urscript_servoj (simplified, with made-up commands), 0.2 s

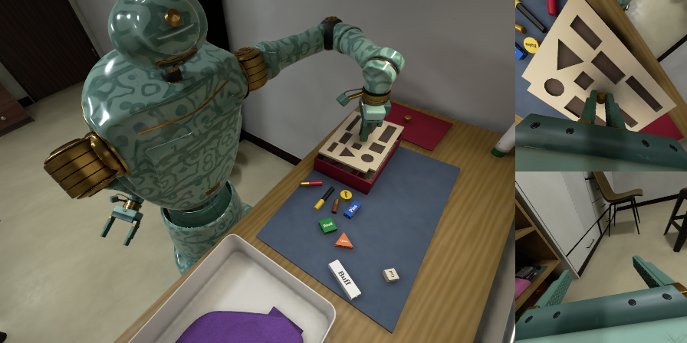R joints -34 -1 -29 39 46 121 149, -132 -323 497, 36 -89 -28, -93 -36 -4, 110. L joints 121 80 -96 119 -123 114 -144, 460 382 840, 0 0 -100, -55 83 0, 16. Torso joints 142. Base. Camera 657 -242 1367, -50 45 -74, 74 67 -9
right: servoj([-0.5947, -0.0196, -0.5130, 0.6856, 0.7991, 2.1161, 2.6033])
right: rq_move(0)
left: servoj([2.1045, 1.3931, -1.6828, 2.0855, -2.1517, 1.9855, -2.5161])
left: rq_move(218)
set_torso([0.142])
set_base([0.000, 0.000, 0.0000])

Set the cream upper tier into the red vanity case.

right: servoj([-0.5938, -0.0199, -0.5132, 0.6832, 0.7993, 2.1163, 2.6049])
left: servoj([2.0918, 1.3947, -1.6849, 2.0907, -2.1512, 1.9680, -2.5093])
left: rq_move(254)
